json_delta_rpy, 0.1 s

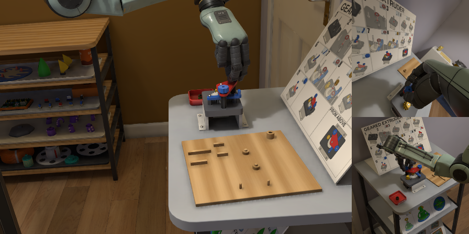R 571 -60 123, 1 0 -100, 4 -100 0, 14, tips 20 38 148, 31 72 150, 7 71 149, -13 52 67. Camera 193 -927 483, 22 86 -45, 96 -28 -7

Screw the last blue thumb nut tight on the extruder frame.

{"arm": {"position": {"x": 0.2, "y": 0.4, "z": -0.2}, "rotation": {"roll": 0.3, "pitch": 0.0, "yaw": -5.4}, "grip": 0.00, "thumb": {"thumb_x": -2.9, "thumb_y": -15.0, "thumb_z": 5.0}, "index": {"index_x": 3.0, "index_y": 9.0, "index_z": 3.0}, "middle": {"middle_x": 0.0, "middle_y": 7.0, "middle_z": 4.0}}}
